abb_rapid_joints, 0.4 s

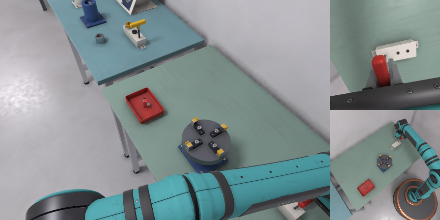R joints 20 3 98 0 79 -17, 645 -216 97, 0 0 -100, 6 100 0, 17. Camera 209 -169 779, 35 51 -78, 82 -57 0
MoveAbsJ [20.3,2.6,98.3,0.0,78.8,-17.0], vmax, fine, tool0;
g_MoveTo 17.3;

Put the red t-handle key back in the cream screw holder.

MoveAbsJ [20.4,2.8,99.8,0.0,77.1,-16.6], vmax, fine, tool0;
g_MoveTo 42.0;
